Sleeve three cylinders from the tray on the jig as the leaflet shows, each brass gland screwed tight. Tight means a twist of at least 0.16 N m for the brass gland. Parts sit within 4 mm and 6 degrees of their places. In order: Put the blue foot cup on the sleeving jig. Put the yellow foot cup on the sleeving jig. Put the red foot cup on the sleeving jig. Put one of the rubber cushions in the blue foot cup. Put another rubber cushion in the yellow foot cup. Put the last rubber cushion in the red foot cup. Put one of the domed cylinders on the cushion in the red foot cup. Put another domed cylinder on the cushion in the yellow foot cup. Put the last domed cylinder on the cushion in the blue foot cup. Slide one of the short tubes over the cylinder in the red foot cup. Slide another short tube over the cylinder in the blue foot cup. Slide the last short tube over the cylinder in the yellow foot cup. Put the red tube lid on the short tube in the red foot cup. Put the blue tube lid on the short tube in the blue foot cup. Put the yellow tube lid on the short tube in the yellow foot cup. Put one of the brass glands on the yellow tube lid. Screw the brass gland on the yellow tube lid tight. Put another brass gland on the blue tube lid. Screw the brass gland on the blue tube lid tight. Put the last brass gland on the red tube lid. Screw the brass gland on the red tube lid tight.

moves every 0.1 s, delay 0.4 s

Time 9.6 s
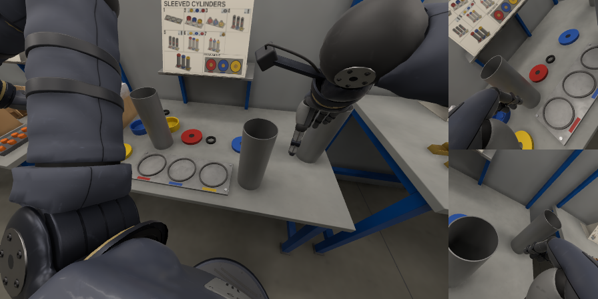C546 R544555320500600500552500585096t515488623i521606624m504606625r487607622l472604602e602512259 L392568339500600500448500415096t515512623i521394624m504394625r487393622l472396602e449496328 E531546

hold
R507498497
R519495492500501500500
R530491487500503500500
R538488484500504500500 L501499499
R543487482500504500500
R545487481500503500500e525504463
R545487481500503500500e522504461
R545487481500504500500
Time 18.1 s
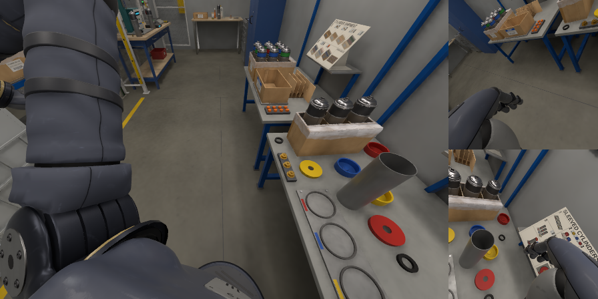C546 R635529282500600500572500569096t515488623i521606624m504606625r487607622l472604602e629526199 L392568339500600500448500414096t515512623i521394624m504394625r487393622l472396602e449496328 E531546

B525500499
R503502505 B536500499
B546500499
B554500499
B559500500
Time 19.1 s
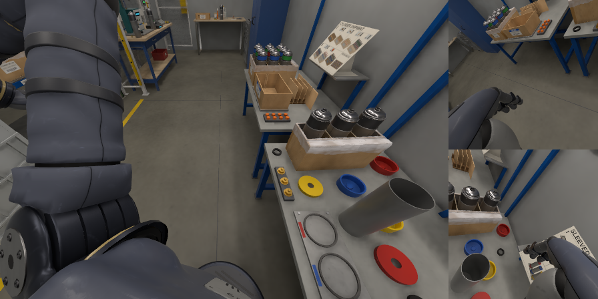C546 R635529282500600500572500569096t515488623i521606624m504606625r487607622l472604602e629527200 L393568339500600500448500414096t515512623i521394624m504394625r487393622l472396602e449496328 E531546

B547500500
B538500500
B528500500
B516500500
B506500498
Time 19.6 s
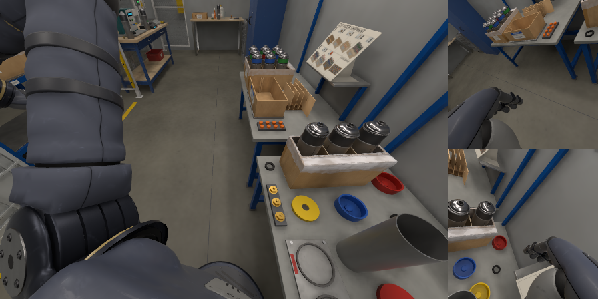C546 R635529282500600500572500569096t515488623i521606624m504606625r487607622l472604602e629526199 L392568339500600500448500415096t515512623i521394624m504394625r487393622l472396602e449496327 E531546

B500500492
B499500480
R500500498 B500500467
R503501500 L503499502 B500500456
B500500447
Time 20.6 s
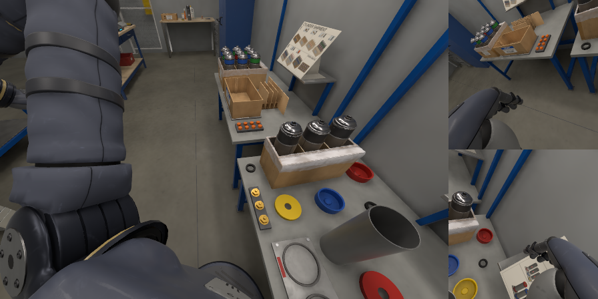C546 R635529281500600500573500569096t515488623i521606624m504606625r487607622l472604602e629527199 L393568339500600500448500414096t515512623i521394624m504394625r487393622l472396602e449496328 E531546

B500500427
B500500430
B500500436
B500500444
L499500500 B500500453
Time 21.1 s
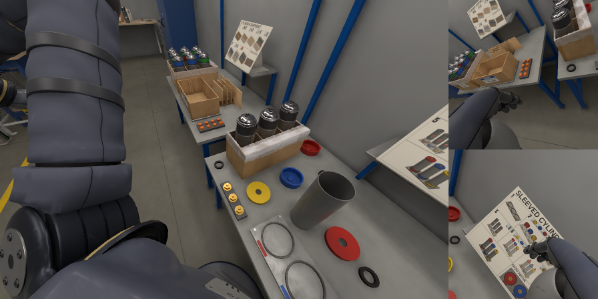C546 R635529281500600500573500569096t515488623i521606624m504606625r487607622l472604602e629527199 L393568339500600500448500414096t515512623i521394624m504394625r487393622l472396602e450496328 E531546

B500500463
R499500501 L498500499 B500500474
B500500486
R499499502 L498501499
hold
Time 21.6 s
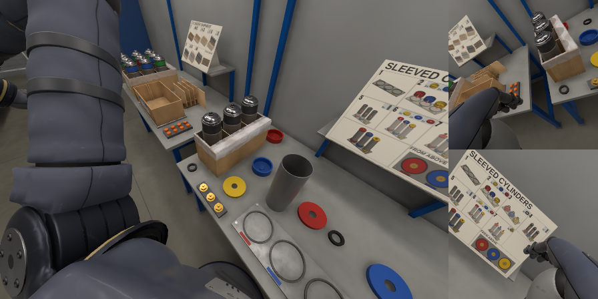C546 R635529281500600500573500569096t515488623i521606624m504606625r487607622l472604602e629527199 L393567339500600500448500415096t515512623i521394624m504394625r487393622l472396602e450496328 E531546

R499500501
hold
hold
hold
hold
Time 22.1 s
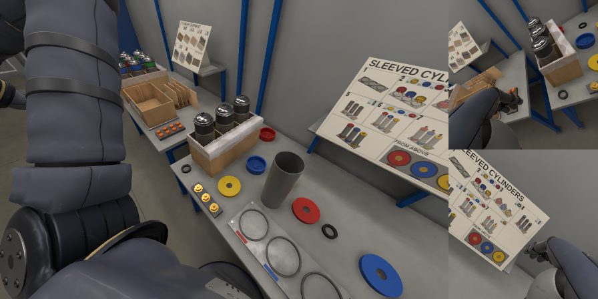C546 R635529282500600500573500569096t515488623i521606624m504606625r487607622l472604602e629526200 L392568339500600500448500415096t515512623i521394624m504394625r487393622l472396602e449496328 E531546

R499500500500499500500
hold
hold
E491502
E467509
E435518
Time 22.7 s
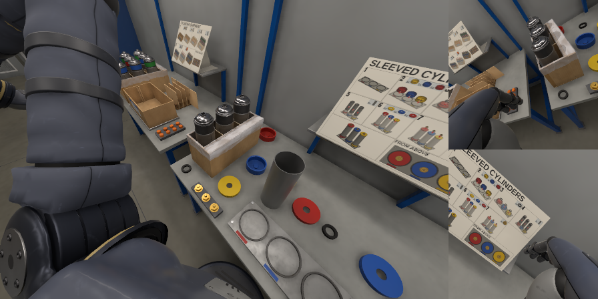C546 R635529282500600500572500569096t515488623i521606624m504606625r487607622l472604602e629526199 L392568339500600500448500414096t515512623i521394624m504394625r487393622l472396602e449496328 E531546

E409526
E400528
E412525
E442516
hold
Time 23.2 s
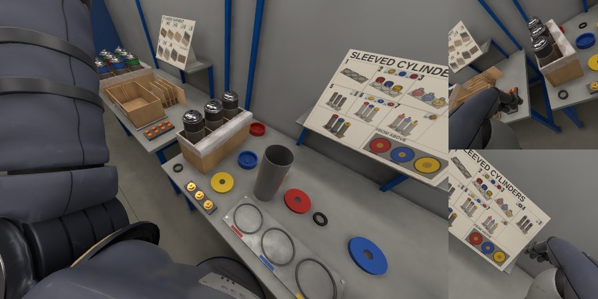C549 R625528305500600500559500581096t515488623i521606624m504606625r487607622l472604602e633526223 L376567320500600500463500407096t515512623i521394624m504394625r487393622l472396602e434496319 E521549

hold
hold
hold
hold
hold
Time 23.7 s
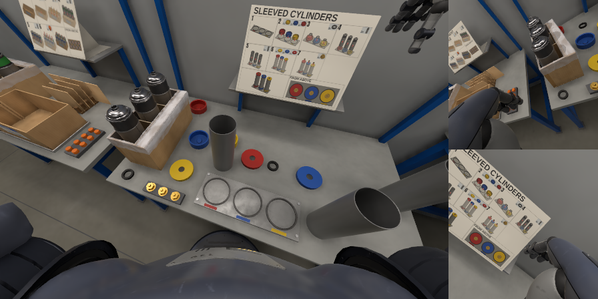C555 R590526347500600500526500596096t515488623i521606624m504606625r487607622l472604602e628524273 L353565271500600500499500400096t515512623i521394624m504394625r487393622l472396602e407494291 E500555

hold
L501501500499500499500
L504502499498500497500
L508504498496499495500e502499501
L511506498493499492500e504498501
L515507496490498489500e505499502
L519507494488498488500e507500504
L522507492485498486500e508499505
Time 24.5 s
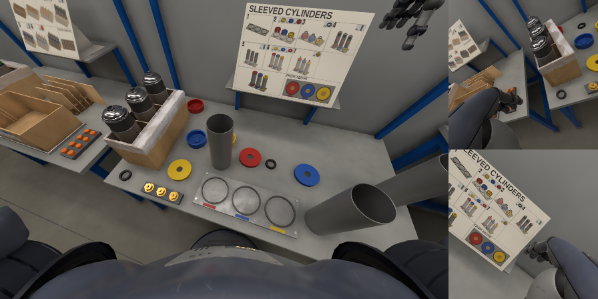C555 R590526347500600500526500597096t515488623i521606624m504606625r487607622l472604602e627524274 L354566270502600499500499400096t515512623i521394624m504394625r487393622l472396602e407494291 E500555

L524506489481497485500e509499505
L524505486477497485500e510500506
L524502484474497486500e511500507
L522499481471498488500e512500507
L519496479469499491500e513500507
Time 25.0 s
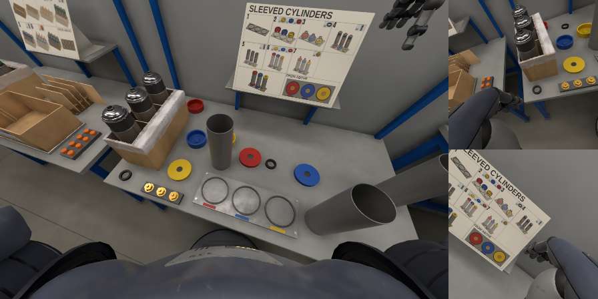C555 R590526347500600500526500597096t515488623i521606624m504606625r487607622l472604602e627524274 L364569266523595479501478402096t515512623i521394624m504394625r487393622l472396602e410494292 E500555

L515492478467500494500e514500507
L510487477465501498500e515501507
L504483478464503502500e516501507
L498480481464506505500e515501507
L491478485465508509500e515502507
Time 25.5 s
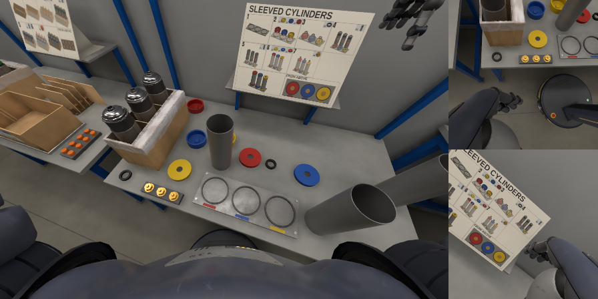C555 R590527347500600500526500597096t515488623i521606624m504606625r487607622l472604602e627524274 L377569255545564438495433426096t515512623i521394624m504394625r487393622l472396602e416494296 E500555

L485476490467511512500e516503507
L481475495470514514500e516502506
L477475501473516516500e516502506
L475476507476518517500e515503506
L474478513480519517500e515503505
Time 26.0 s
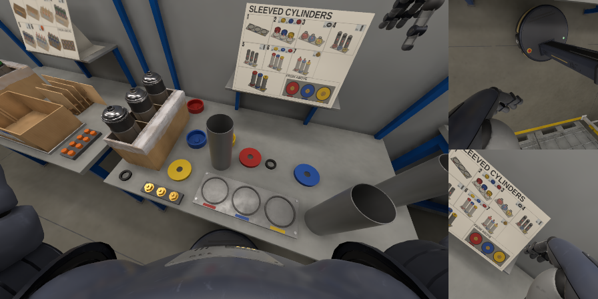C555 R590527347500600500526500597096t515488623i521606624m504606625r487607622l472604602e627524274 L378557242538513408498401485096t515512623i521394624m504394625r487393622l472396602e424494300 E500555

L474480518483520516500e514502504
L475482521486520515500e513502504
L478485523489520514500e512502504
L481488524491519512500e511502503
L483490524493517509500e510502502
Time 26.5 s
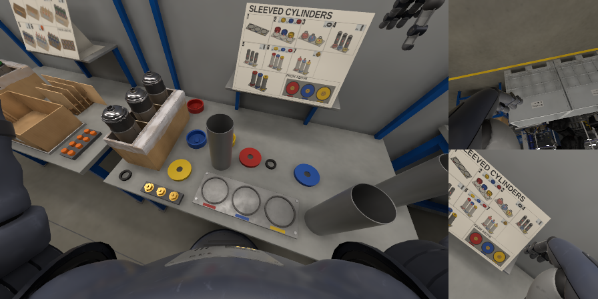C555 R590526347500600500526500597096t515488623i521606624m504606625r487607622l472604602e627524274 L364542244511473404532410529096t515512623i521394624m504394625r487393622l472396602e433496303 E500555

L486493521495515507500e508502502
L489495518497512506500e507502502
L493496515498509505500e505501501
L495498510498506503500e503501501
L498499504499503501500
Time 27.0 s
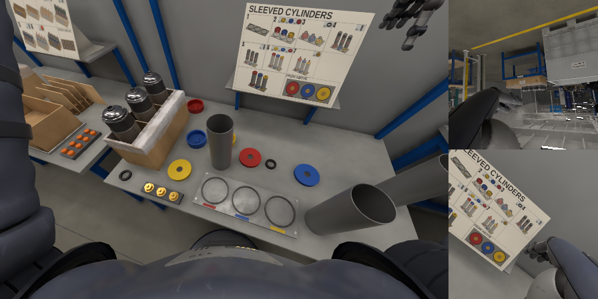C555 R590526347500600500526500597096t515488623i521606624m504606625r487607622l472604602e627524274 L350533258485453413565429527096t515512623i521394624m504394625r487393622l472396602e439497305 E500555

L499500501
hold
hold
hold
Le509513510
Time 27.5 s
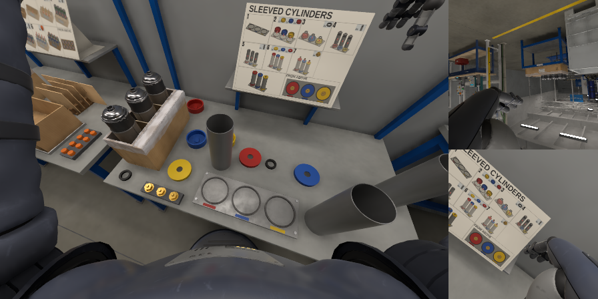C555 R590526347500600500526500597096t515488623i521606624m504606625r487607622l472604602e627524274 L347532264478449417573435520096t515512623i521394624m504394625r487393622l472396602e441498305 E500555

Le518530521
Le519539524
Le517541521
L500500500e513541518
Le510540515
Le506539512
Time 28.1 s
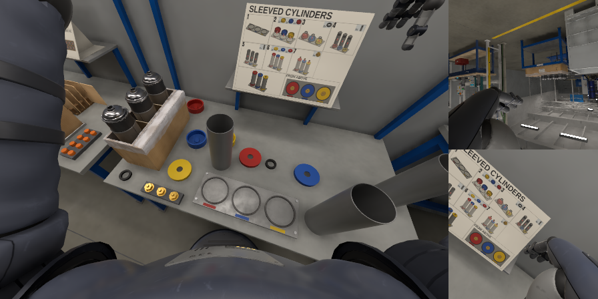C555 R590526347500600500526500597096t515488623i521606624m504606625r487607622l472604602e627524274 L347532264478449417573435521096t515512623i521394624m504394625r487393622l472396602e447509312 E500555

Le505540510
Le502539508
Le500538506
Le497539504
Re500500500 L500500499e496538502
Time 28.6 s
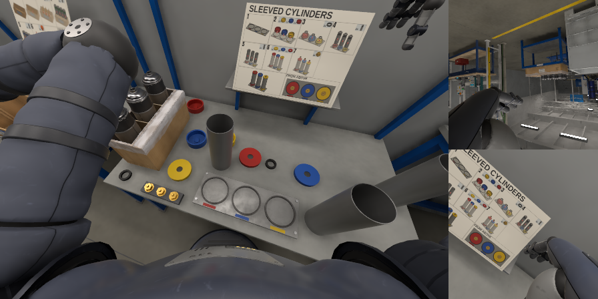C555 R590526347500600500526500597096t515488623i521606624m504606625r487607622l472604602e627524274 L347532264478449417573434521096t515512623i521394624m504394625r487393622l472396602e451526319 E500555

Le494539500
Le491539498
Le489539496
Le487539494
Le485539492
